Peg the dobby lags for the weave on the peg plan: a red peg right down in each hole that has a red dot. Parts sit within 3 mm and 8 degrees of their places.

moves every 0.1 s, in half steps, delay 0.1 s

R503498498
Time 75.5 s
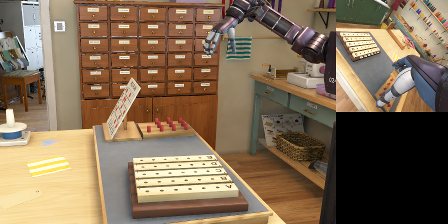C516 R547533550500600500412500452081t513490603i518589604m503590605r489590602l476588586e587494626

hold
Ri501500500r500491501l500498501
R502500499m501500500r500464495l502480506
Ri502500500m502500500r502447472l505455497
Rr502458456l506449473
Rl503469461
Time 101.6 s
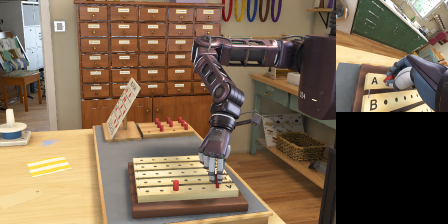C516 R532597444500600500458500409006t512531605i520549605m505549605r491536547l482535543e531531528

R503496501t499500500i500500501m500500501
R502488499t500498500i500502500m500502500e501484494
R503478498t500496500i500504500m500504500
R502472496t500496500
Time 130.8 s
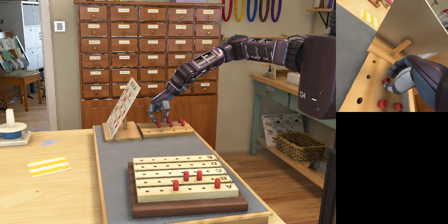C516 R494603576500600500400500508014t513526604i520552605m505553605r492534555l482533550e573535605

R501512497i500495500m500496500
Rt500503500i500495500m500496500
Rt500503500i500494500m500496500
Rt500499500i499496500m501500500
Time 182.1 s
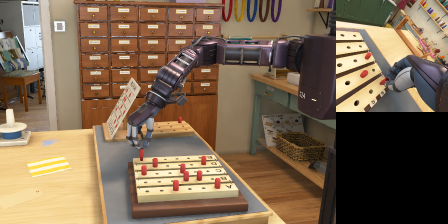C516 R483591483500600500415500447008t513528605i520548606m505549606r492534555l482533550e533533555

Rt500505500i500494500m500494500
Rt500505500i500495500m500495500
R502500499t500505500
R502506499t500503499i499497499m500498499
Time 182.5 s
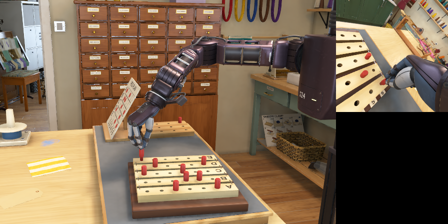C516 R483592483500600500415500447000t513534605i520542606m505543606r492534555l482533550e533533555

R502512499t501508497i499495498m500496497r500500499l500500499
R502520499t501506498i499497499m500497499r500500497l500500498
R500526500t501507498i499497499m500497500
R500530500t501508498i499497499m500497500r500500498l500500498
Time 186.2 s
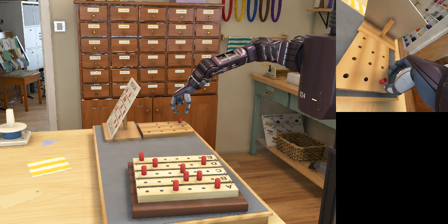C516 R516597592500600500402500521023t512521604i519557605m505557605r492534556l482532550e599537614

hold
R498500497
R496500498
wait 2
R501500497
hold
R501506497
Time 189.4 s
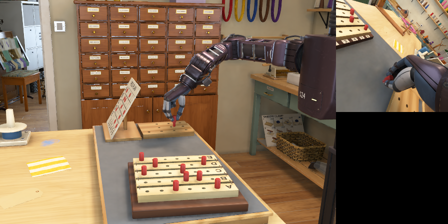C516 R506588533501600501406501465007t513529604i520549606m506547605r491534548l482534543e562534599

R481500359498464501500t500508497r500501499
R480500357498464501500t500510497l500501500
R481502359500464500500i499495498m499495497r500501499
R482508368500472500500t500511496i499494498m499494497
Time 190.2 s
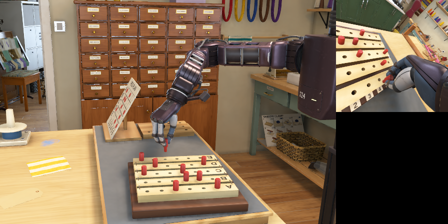C516 R500592486501600500423501436006t513529604i520549605m505547605r492536547l482535543e537538566

R500506493t500506498i499496498m500496498
Rt500507498i499495498
Ri499496499
Rm500497499
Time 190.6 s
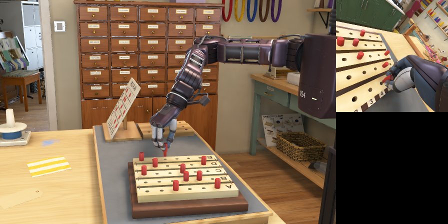C516 R499593485500600500423500436006t513529604i520549605m505546605r492536547l482535543e536533564

hold
hold
R504498499
hold
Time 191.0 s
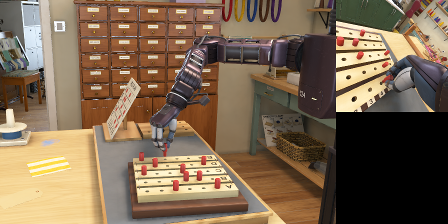C516 R500593485500600500423500436006t513529604i520549605m506547605r492536547l482535543e536533564

hold
hold
R503506501
R504514502
R504518502
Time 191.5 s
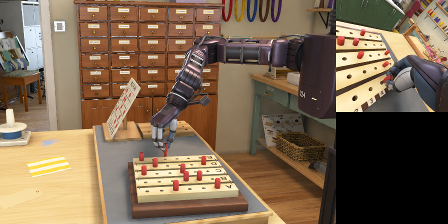C516 R500594486500600500423500436006t513529604i520549605m506547605r492536547l482535543e536534564

R503516501
R502516499
R501514497
R503512498t501507498i498494498m499496498
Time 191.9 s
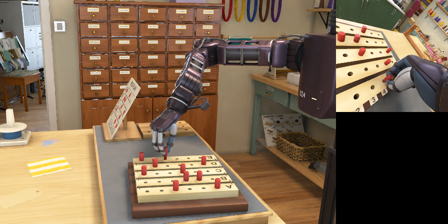C516 R500597486500600500423500436006t512529604i520549605m506546605r492536547l482535543e536536564

Rt502509498
Rt502510497i498493497
Rm500496498
Rt503510497
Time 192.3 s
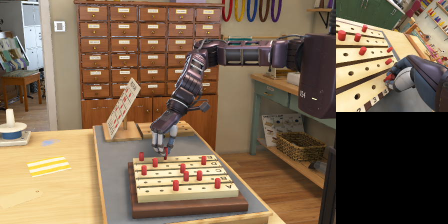C516 R500598486500600500423500436005t512529604i520549605m505546604r492536547l482535543e536536564

R502500499t501505498i500496499m500498499
R502498499t499500500i500500501m499500500
R502490499t500498500i500502500m500502500
R502480499t500497500i499503500m500504500
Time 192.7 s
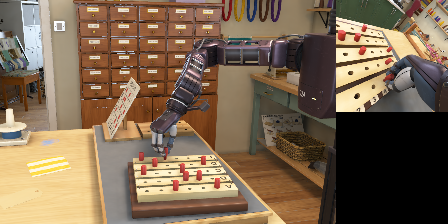C516 R500597486500600500423500436008t512528604i520551606m504546605r492536547l482535543e536536564

R501472497
R503468493t500498500
R504476492t500499500m500504500r500500502l500499502
R503486493m500504501r500499503l500498503
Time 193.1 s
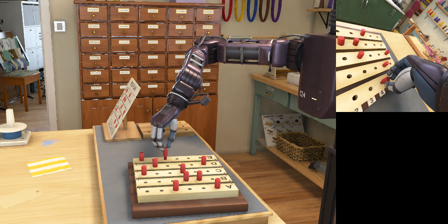C516 R500592485500600500423500436013t512526604i519553606m505550604r492536547l482535543e536533564

Ri501500500r500498506l500498505
Rl500500503
Rt501504501i500494500m501495500r500499505l501500504
Ri500494500
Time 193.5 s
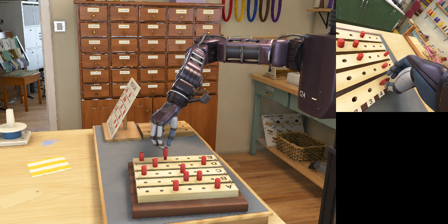C516 R500592485500600500423500436013t512526604i520552606m505552605r492534554l482533548e536533564

R503498498t501504500i500494500m500495500
Rt500506500i500494500m500495500
Ri500494500m500495500
Rt500505500m500495500
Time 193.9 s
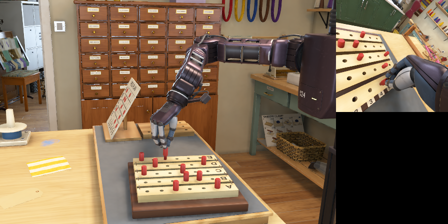C516 R500591485500600500423500436000t513532605i520544606m505545606r492533555l482533550e536533564

R502502499t500503499i499496499m500498499
R502506499t501507497i499497498m500496498r500500499l500500499
R502512499t501512496i499495498m499495497r500500497l500500498
R503518501t501505499i500496499m500498500
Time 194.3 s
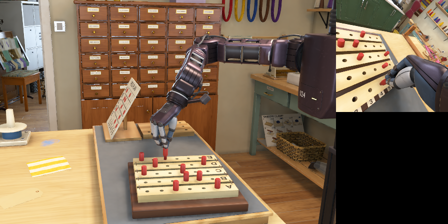C516 R500592485500600500423500436000t512535604i520541605m505542604r492534554l482533549e536533564

R503526501t501508498i499495499m500497500r500500497l500500498
R502530499m500498499l500500498
R502532499502500499500r500501498
R501530497l500501498
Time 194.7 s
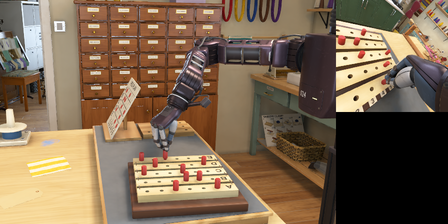C516 R500595485500600500423500436000t512535605i520540605m505541604r492534551l482533547e536535564

R499524498
hold
hold
R499508498
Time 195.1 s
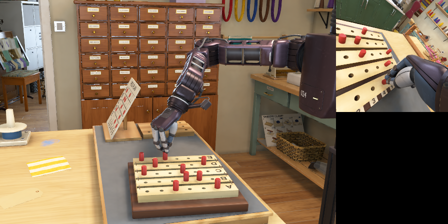C516 R500596485499600500423499436000t512535604i520540605m505541603r492534551l482534545e536535563

R500488500t501507498
R503456501t501498500i501505501m500506502r500500501l500500501
R512424504t500483501i502518502m501518502r500500503l500499503
R531408511t500472500i500529501m501526501
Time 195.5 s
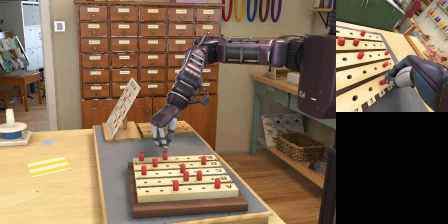C516 R500588486500600500423500436003t512532605i521546606m505549606r492534552l482534546e536531565

R547410520t500475500i500522500m500522500r499500503l500500502e519446533
R558422526i498515498m499514499l500500501e524450537
R561434527r500500502l500500501e527458540
R553450522
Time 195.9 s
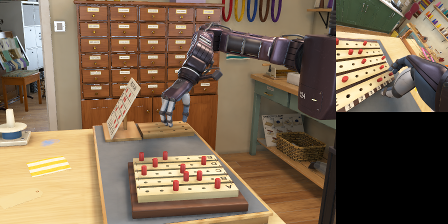C516 R511572491500600500423500436051t512508605i520570605m505571605r491534555l482533549e541521572

R539468515
R521486506l501500501
R507496500
hold
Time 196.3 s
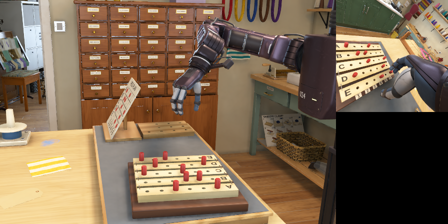C516 R516568493500600500423500436053t512507605i520571605m505572605r492534556l482533550e543519575

Rl500499500
hold
hold
hold
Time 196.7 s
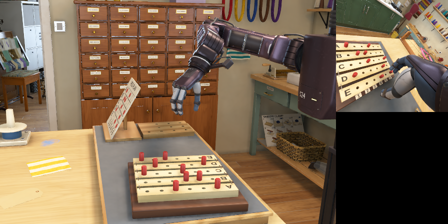C516 R515568493500600500423500436053t512507605i520571605m505572605r492534556l482532550e543519575

hold
hold
hold
hold
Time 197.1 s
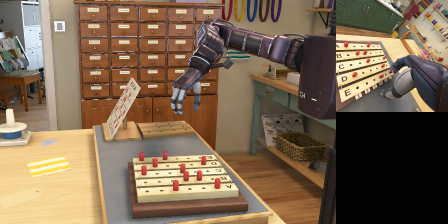C516 R515568493500600500423500436053t512507605i520571605m505572605r492534556l482532550e543519575

done
